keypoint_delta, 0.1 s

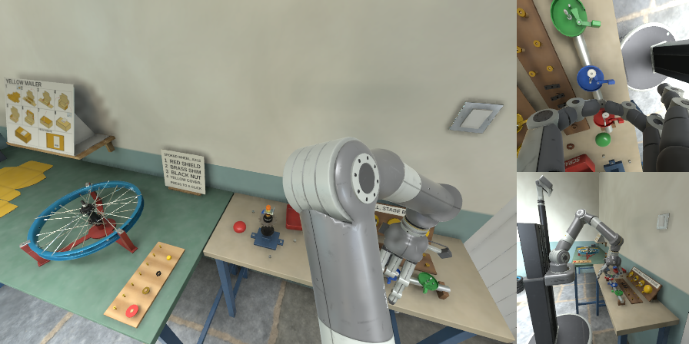R 405 640 330, -6 100 -7, -56 -9 -82, 7, tips 0 -17 158, 30 100 173, 0 13 161, -30 101 173. Base. Camera 734, 0 62 78, 100 0 0

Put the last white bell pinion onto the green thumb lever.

R558500485498499494506501504t500503498i500500500m500494497r500500500 B500500500
